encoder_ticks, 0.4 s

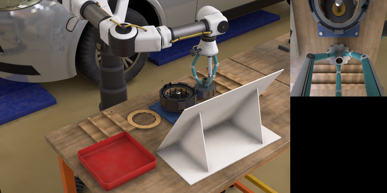R joints 77 13 -81 80 -105 94 103, 515 77 63, 0 -1 -100, -79 61 0, 23, tips 0 -16 198, 15 10 199, -17 10 200. Torso joints 402. Base. Camera 1372 -1108 906, -61 59 -53, 71 71 -3
2921,2196,1129,2961,854,3116,3223,23,0,-16,198,15,10,199,-17,10,200,402,0,0,2048

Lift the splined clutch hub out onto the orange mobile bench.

2909,2197,1123,2957,844,3102,3220,8,0,0,193,-11,-2,188,10,-5,188,403,0,0,2048
